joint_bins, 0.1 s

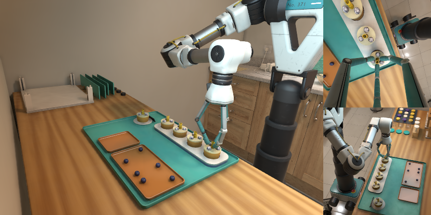R joints 53 32 -80 128 59 -100 -36, 394 -31 65, 0 0 -100, -58 81 0, 20, tips 0 -16 200, 14 8 199, -14 8 200. Torso joints 482. Base. Camera 901 370 414, -55 -76 -35, -82 57 4

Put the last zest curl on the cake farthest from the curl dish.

131 128 130 131 133 125 130 29 128 127 128 129 128 128 127 128 128 128 128 128 128
